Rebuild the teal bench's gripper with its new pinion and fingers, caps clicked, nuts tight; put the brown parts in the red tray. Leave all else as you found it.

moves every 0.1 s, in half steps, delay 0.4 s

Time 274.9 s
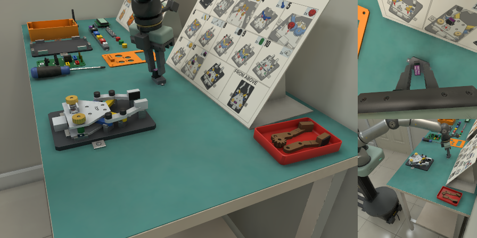C531 R486585451512598515579500439024e423507374

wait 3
R500496500
R500490500
R500480500
R499470498
R497462493500498500500
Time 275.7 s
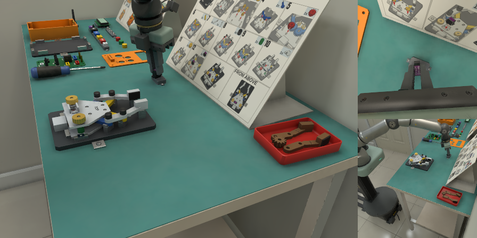C531 R486585451512598515579500439011e423507374

R490460485500492500500
R477466465498480501500
R461474441496468502500
R447482421496460502500
R440486411496454502500
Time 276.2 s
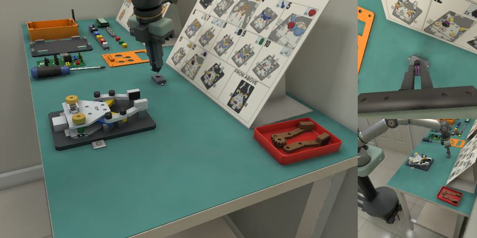C531 R486580451512598515579500439011e422504373

R441488408496452502500
R441490408498452501500
R439496407499452503500
R439498407499452503500
R441500408499452503500
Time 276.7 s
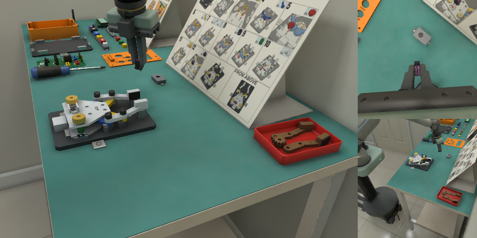C531 R475572434506598516594499467011e417482360

R441500408501452502500
R445502416503454501500
R452504427503460501500
R468506451501474502500
R483506473501486502500
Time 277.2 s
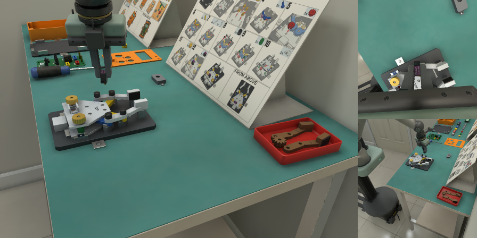C531 R458571408498599517599500513011e411465339

R493506490
hold
hold
R500506500
R500512500
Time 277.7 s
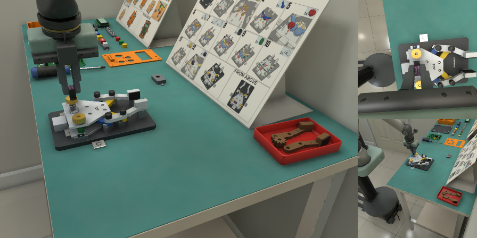C531 R447572392492598518591500542011e406458327

R498514501
R498514501
R500512500e501502511
R500510500
R500506500
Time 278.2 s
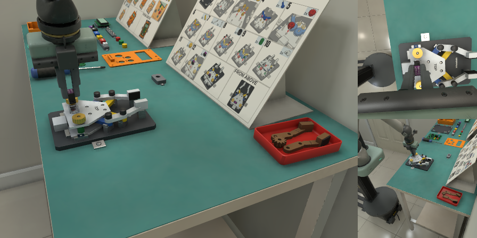C531 R447574392492598518591500542011e407458328

hold
R503504501
R504504500
R503506501499498498500
R500510500
R500508500500500500500
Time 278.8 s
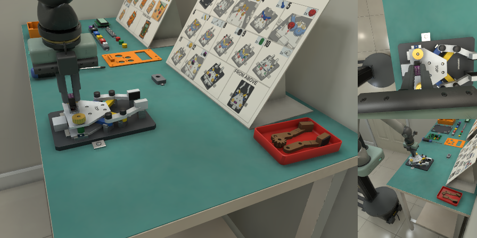C531 R446576392492598518591500542011e407459329

R500508500
hold
hold
hold
R500506500
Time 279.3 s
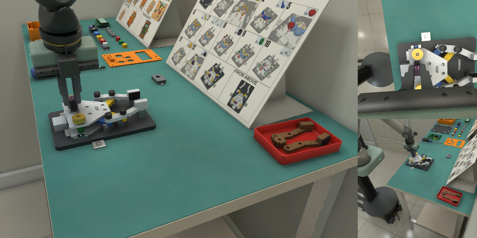C531 R447578392492598517590500543011e408460330

R500512500
R500516500
R500518500
R500510500
R500502500
